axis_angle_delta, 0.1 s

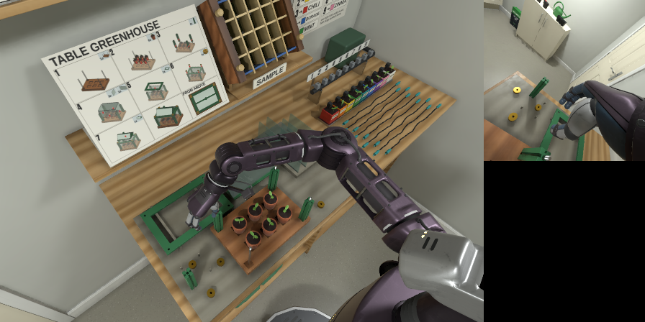R 492 95 208, -1 0 -100, 3 100 0, 38, tips 12 14 104, 20 65 106, 5 65 105, -8 34 55, -18 33 50. Base. Camera 173 251 926, 46 -40 -80, -64 -77 2

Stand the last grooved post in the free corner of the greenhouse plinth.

position: -2.8 5.0 -0.2; rotation: 0.17 -0.37 0.91 1.1; gripper: 3.8; thumb: 0.0 0.0 0.0; index: 0.0 0.0 0.0; middle: 0.0 0.0 0.0; ring: 0.0 0.0 0.1; little: 0.0 0.0 0.0
base: 0.0 0.0 0.0
